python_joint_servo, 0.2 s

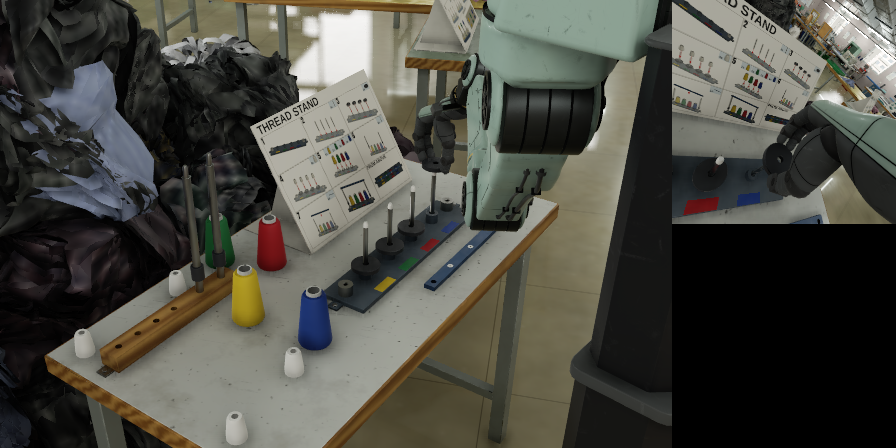R joints 51 40 72 19 -79 -29, 594 -508 930, 1 0 -100, 94 -34 1, 51, tips 18 17 148, 31 87 150, 8 87 150, -13 50 70. Torso joints 638. Camera -336 761 1695, 60 -62 -51, -72 -69 -1
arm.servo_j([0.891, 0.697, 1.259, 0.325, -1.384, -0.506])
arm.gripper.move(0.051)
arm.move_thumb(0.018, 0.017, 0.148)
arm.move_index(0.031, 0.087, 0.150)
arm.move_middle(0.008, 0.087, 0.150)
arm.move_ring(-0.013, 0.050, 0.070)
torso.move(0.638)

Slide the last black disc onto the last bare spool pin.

arm.servo_j([0.893, 0.678, 1.249, 0.339, -1.337, -0.519])
arm.gripper.move(0.036)
arm.move_thumb(0.019, 0.023, 0.148)
arm.move_index(0.031, 0.084, 0.150)
arm.move_middle(0.008, 0.085, 0.149)
arm.move_ring(-0.013, 0.050, 0.071)
